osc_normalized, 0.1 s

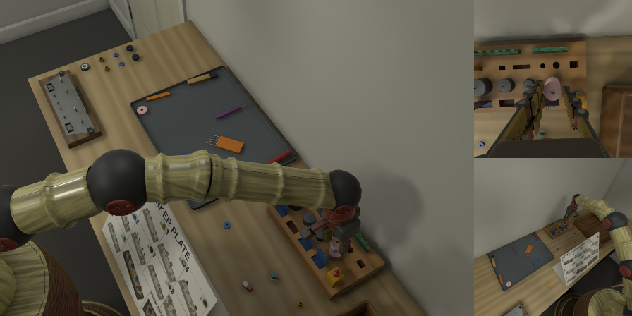R 876 -57 130, 17 6 -98, 30 -95 0, 32. Base. Camera 532 -506 1196, 12 57 -81, 98 -22 -1

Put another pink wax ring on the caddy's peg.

[-0.001, 0.004, 0.000, 0.000, 0.000, 0.000, 0.67, 0.000, 0.000, 0.000]
